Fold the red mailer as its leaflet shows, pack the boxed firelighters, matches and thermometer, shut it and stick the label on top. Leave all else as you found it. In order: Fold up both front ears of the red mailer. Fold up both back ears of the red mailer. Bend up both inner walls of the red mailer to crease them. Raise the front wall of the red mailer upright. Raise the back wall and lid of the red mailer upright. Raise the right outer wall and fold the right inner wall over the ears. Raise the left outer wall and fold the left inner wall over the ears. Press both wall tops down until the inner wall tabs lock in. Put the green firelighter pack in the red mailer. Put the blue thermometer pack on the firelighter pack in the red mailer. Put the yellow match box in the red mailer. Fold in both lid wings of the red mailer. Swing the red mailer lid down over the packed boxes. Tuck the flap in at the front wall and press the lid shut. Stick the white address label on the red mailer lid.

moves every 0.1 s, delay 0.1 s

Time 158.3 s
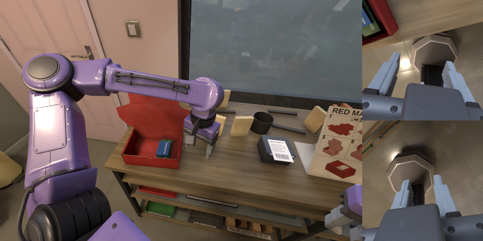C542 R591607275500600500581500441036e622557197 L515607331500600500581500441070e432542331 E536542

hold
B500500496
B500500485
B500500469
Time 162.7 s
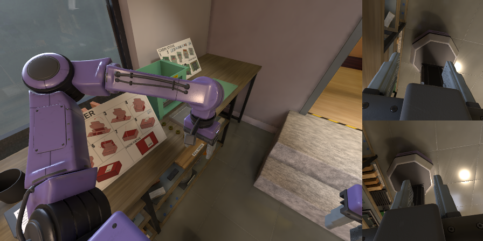C542 R591607275500600500581500441036e624557201 L515607332500600500581500441070e433542334 E536542

R500500501 B573502520
B574502520
L499500500 B573502518
R500500500 B572502517
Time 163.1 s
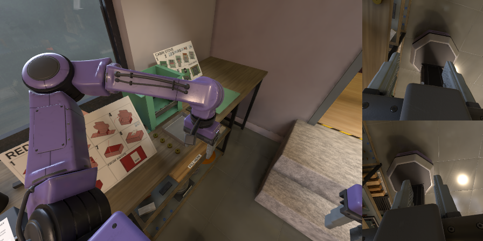C542 R591607275500600500581500441036e622557197 L515607331500600500581500441070e432542331 E536542

B568502516
B564502514
B559502512
B553502510
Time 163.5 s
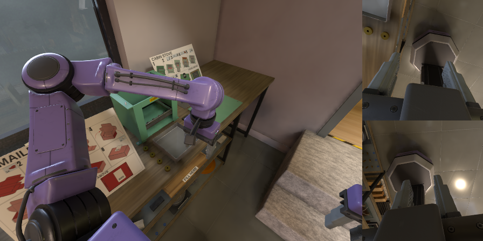C542 R591607275500600500581500441036e621557196 L515607331500600500581500441070e431542330 E536542

B545501508
B537501505
B529501504
B520501504
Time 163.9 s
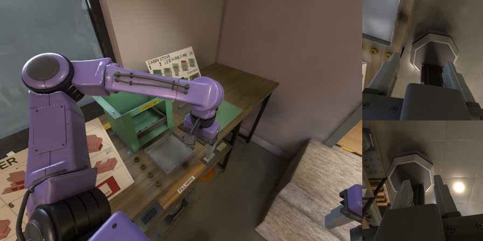C542 R591607275500600500581500441036e622557198 L515607331500600500581500441070e432542331 E536542

B510501501
L499499498
hold
hold
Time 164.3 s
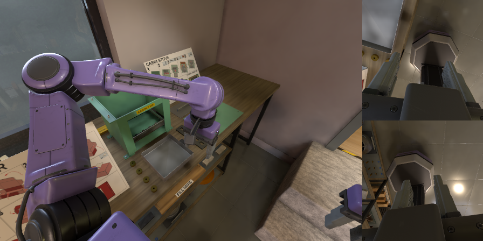C542 R591607275500600500581500441036e622557197 L515607331500600500581500441070e431542330 E536542

hold
hold
hold
hold
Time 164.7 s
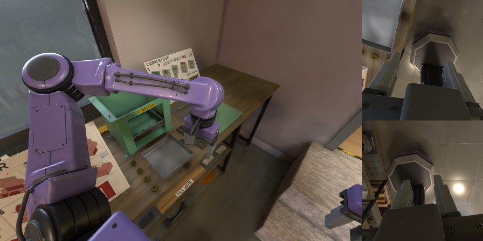C542 R591607275500600500581500441036e622557197 L515607331500600500581500441070e431542330 E536542

B500500500
R500498500 L500498500
R500493500e500493500 L500493500e500493500
R500485500e500485500 L500485500e500485500
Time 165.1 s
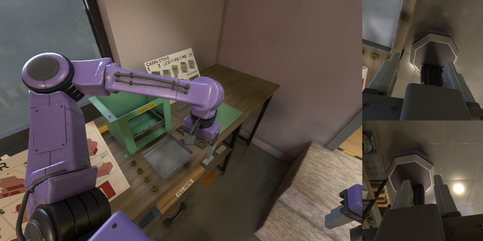C542 R591607275500600500581500441036e622557197 L515607331500600500581500441070e432542331 E536542

R500476500e500477500 L500476500e500477500
R500470499e499472500 L500470499e500472499
R500468500e499471500 L500468500e500471499
R500469500e499471500 L500469500e500471499
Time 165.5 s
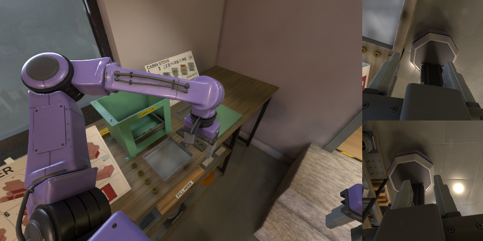C542 R591606275500600500581500441036e622556197 L515606331500600500581500441070e432542330 E536542

R499472500e500472500 L500471500e500472499
R499473500e500473500 L500473500e500473500
R500474500e500473500 L500474500e500474500
R500474500e500474500 L500475500e500474500
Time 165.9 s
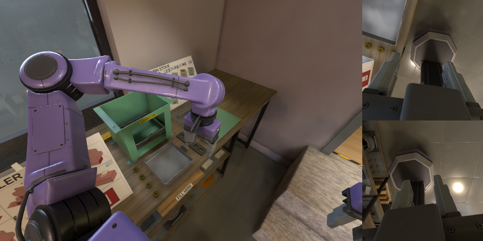C542 R591605275500600500581500441036e621555197 L515605331500600500581500441070e432540330 E536542

R500474500e500474500 L500475500e500474500
R500475500e500475500 L500475500e500474500
R500475500e500475500 L500475500e500475500
R500476500e500476500 L500476500e500476500
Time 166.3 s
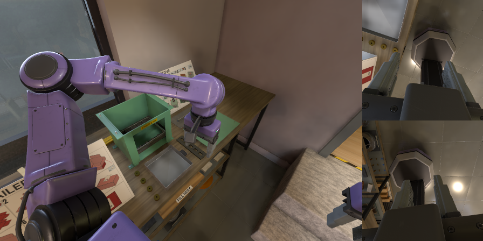C542 R591605275500600500581500441036e621556197 L515605331500600500581500441070e432541330 E536542

R500479500e501478500 L500479500e500478501
R500486500e501482500 L500486500e500482502
hold
hold
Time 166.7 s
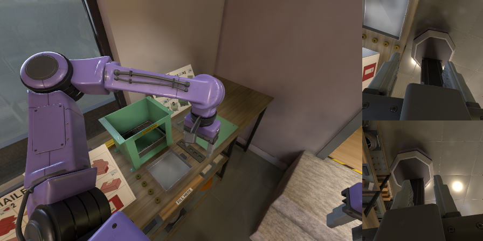C542 R591606275500600500581500441036e622556197 L515606331500600500581500441070e432541331 E536542

hold
L500499500
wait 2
E508500
E530500
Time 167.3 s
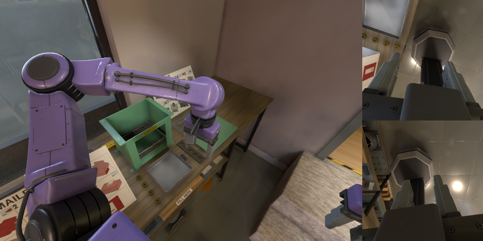C542 R591607275500600500581500441036e622556197 L515607331500600500580500441070e432542331 E536542

E557500
E574500
E568500
hold
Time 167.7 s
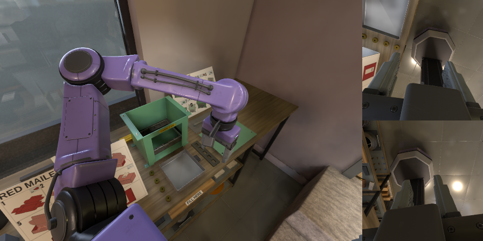C542 R598607254500600500566500425036e611556171 L536607326500600500566500425070e455542343 E548542

hold
hold
hold
hold
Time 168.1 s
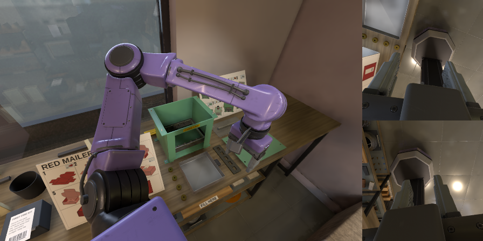C542 R600607243500600500557500418036e604556159 L546607321500600500557500418070e467542347 E555542

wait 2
L500499501
L503496506500502498500
L509489519499505495500e494510506
L516480539499508491500e489519510
L518472564500511488500e483529514
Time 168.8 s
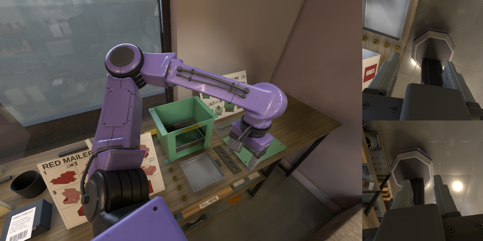C542 R600607243500600500557500418036e604556160 L548605324503600499554498416070e466544349 E555542

L510467591502512485500e475538514
L493467618504512485500e467544513
L464473641506510486500e459549509
L428485656508507490500e453549503
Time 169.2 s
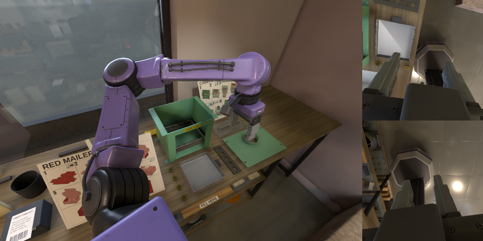C542 R600607243500600500557500418036e604556159 L551594355519598499541491409070e456558353 E555542

L387500658509504495500e448547496
L350515645508501501500e445542488
L323526619506499506500
L312531586504498509500
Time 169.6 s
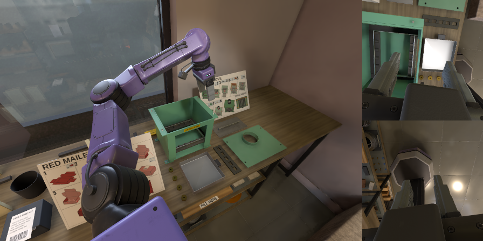C542 R600607243500600500557500418036e604557159 L515594405525597506536496407070e439572350 E555542

Re500501500 L319531552501498511500e455521476
L341526524499498510500e463515477
L374519506499498509500e471508481
L416511499499499506500e480505487
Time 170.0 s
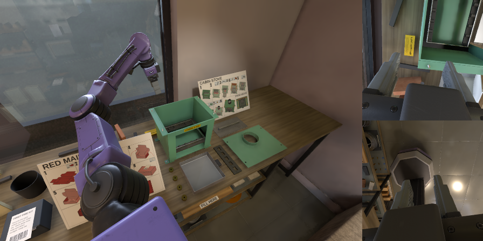C542 R601607243500600500557500418036e605557159 L457604424515599507538500407070e426578343 E555542

L456506497e490502493
Le496501498
L497500500500500502500
hold
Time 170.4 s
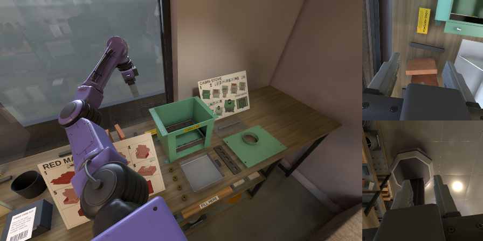C542 R600607243500600500557500418036e604557159 L441606423512599506538501408070e423579341 E555542

hold
hold
L500515500500500500497
L501532500500500500496
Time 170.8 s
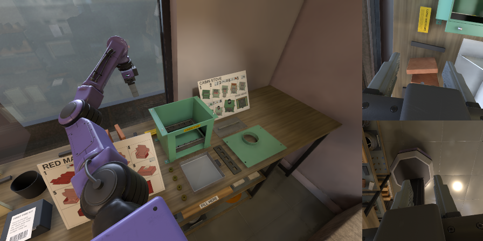C542 R600607243500600500557500418036e604557159 L441606423511599506538502408070e423579341 E555542

L500552500
L500562499
L499569499
L499570499
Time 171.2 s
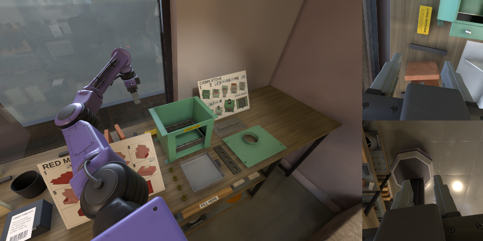C542 R600607243500600500557500418036e604557159 L441623423510599506538501408066e420582338 E555542

L499568499
L500564500
L500555500
L500544500
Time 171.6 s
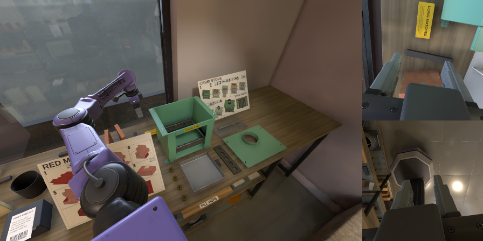C542 R600607243500600500557500418036e604557159 L441646423510599506538501408066e420583338 E555542

L499528500501499500500
hold
hold
hold
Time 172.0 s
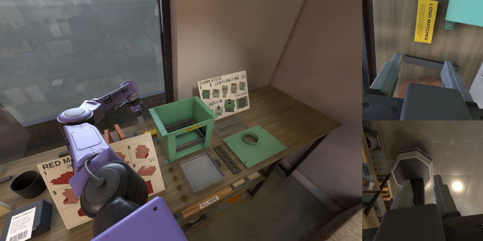C542 R600607243500600500557500418036e604557159 L441655423510599506539502408066e420584338 E555542

hold
hold
L504515502
L509532504
L513551506
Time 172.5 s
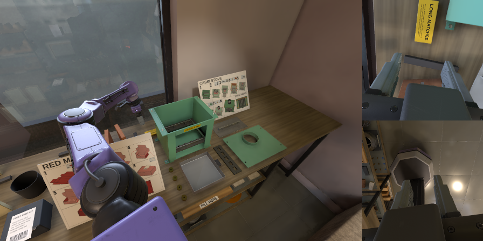C542 R600607243500600500557500418036e604557159 L441657423510599507539502408066e422584340 E555542

L514560507500499500500
L513561507
L510556507
L507547505501499500500
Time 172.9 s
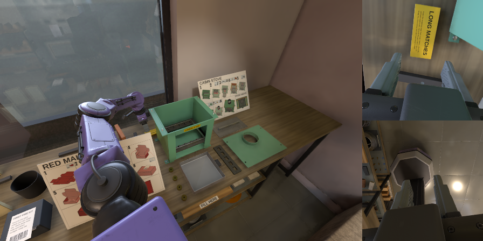C542 R600607243500600500557500418036e604557159 L446674425511599506539501408066e431583347 E555542

L504537503
L501523501
L500511500
hold
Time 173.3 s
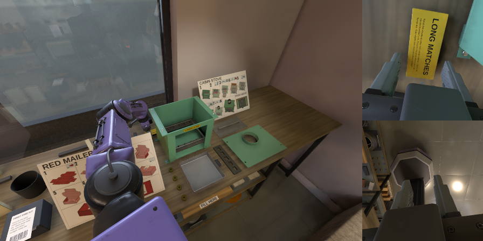C542 R600607243500600500557500418036e604557159 L447688426510599506540502408066e444588352 E555542

L500500500500500500497
L500500500
L500500500500500500497
hold
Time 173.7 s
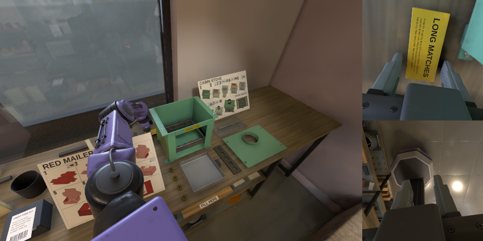C542 R600607243500600500557500418036e604557159 L447689426510599507540502408060e445588353 E555542

L500500500500500500497
hold
L500500500500500500497
hold
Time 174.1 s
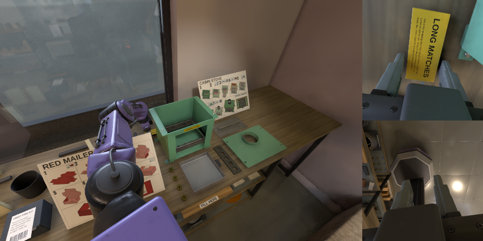C542 R600607243500600500557500418036e604557159 L447689426510599507540502408057e445588352 E555542

L500500500500500500497
hold
L500500500500500500497
hold
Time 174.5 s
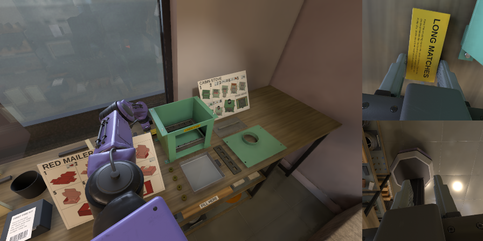C542 R600607243500600500557500418036e604557159 L447689426510599507540502408048e445588352 E555542

L500500500500500500497
hold
hold
L500500499500500500497
hold
